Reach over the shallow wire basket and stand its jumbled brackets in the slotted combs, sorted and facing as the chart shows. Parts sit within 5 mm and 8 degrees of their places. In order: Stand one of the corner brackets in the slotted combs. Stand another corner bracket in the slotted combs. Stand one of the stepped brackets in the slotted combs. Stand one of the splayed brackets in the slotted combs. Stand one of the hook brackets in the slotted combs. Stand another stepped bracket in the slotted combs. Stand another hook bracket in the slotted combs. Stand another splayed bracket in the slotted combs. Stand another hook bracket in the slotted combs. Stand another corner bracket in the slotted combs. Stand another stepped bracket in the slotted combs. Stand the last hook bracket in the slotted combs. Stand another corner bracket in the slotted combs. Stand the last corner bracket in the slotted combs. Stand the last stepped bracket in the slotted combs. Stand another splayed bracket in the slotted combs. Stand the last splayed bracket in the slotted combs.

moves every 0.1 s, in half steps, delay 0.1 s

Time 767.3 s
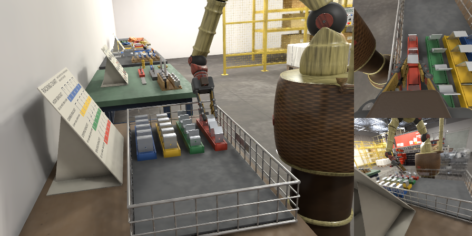C518 R523603551511575435402499482030e559459571

hold
hold
hold
R501484502510500503500
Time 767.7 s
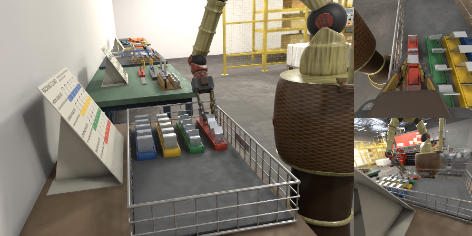C518 R523603551512575435402499482030e559459571

R500474503521500504500
R501470504535500506500
R502478506546500507500
R500482510552500507500
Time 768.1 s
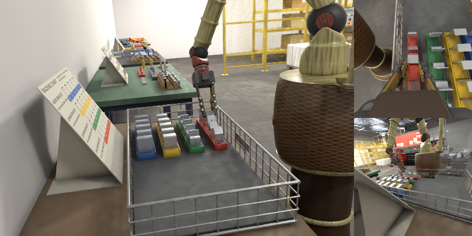C518 R523599552508586450402499482030e563450565

R499484511551500506500
R497488510541500506500
R498492507529500505500
hold
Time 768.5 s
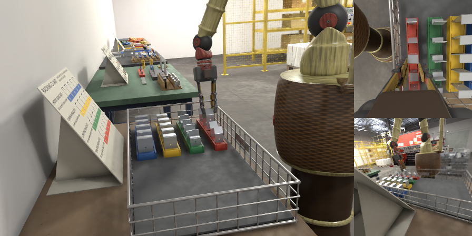C518 R523596554503598480402499482030e570438551

hold
R502496503500500500500
hold
R503496500
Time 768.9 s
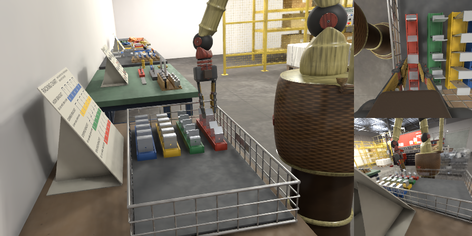C518 R522596555503599484402500482030e571437549

R503498500
R501504502
R501512504
R501516504
R502520503
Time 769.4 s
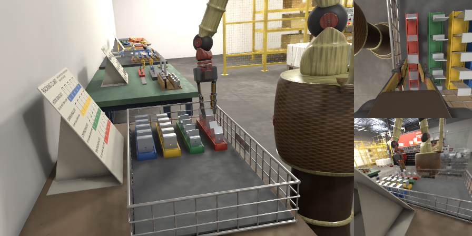C518 R522598555503599484402500482030e570438550

R503522500
R503526500
R501524502
R501520502
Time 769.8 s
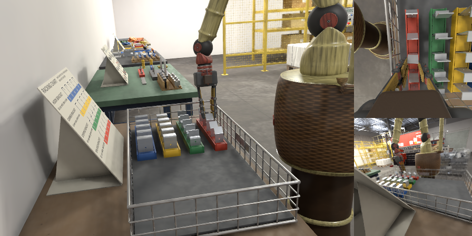C518 R522603555503599484402500481030e567441551

hold
hold
R503500500
hold
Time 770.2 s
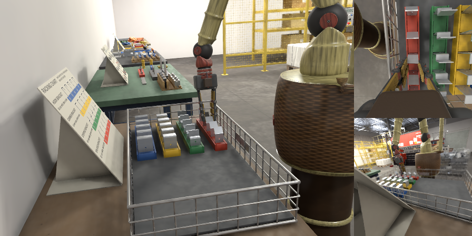C518 R522605555503599484402500481030e566443551

R503500500500502500512
hold
hold
hold
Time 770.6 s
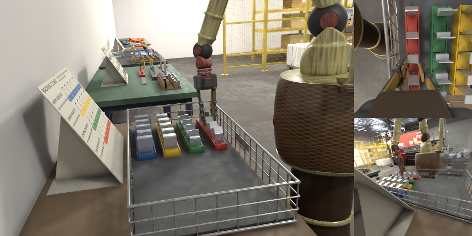C518 R522605555503599484402500481031e565443551

hold
hold
hold
hold
R501498502
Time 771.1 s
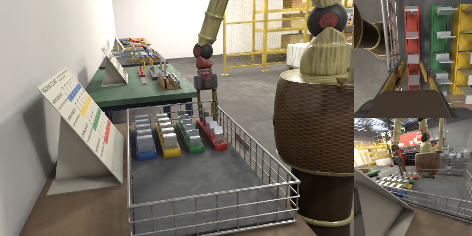C518 R522605555503599484402500482042e566443551

R501496502
R503490500
R503478500
R500456500
R496432501498500501500
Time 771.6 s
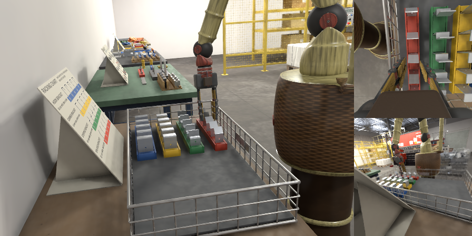C518 R522603555503599484402500482042e567442551

R471414505496502501500
R442408507492502499540
R417412512486502498540
R406418513485502497540
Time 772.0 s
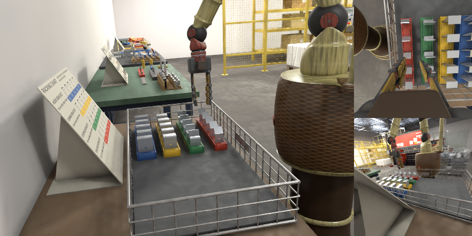C518 R514585556502598480401499483042e572434549

R403418513482500496540
R407418512483498498540
R420424512486498498540
R435436508489498499540
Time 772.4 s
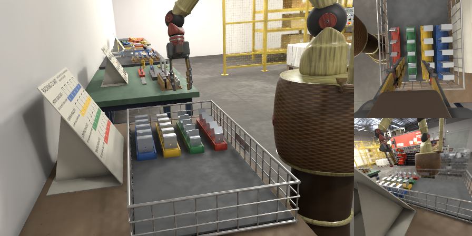C518 R494569558505595469401499483053e567434552

R458456505490500500540
R477476503493500501540
R492488503498500501535
hold
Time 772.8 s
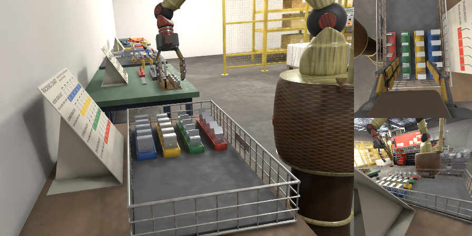C518 R485561559506593464402499482088e563436554

hold
hold
hold
hold
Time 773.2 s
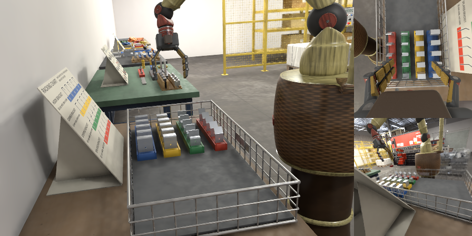C518 R485561559505593465402499483110e563436554

hold
hold
hold
hold
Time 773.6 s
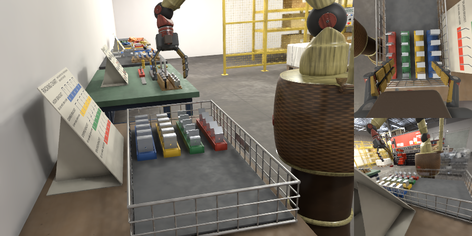C518 R485561560505593465402499483110e563436554

hold
hold
hold
hold
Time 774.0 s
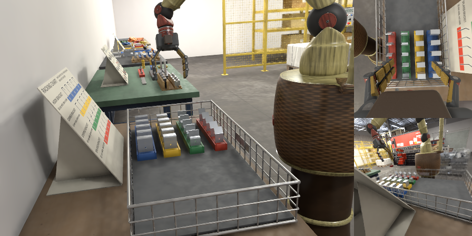C518 R485561560505593465402499483110e563436554

done
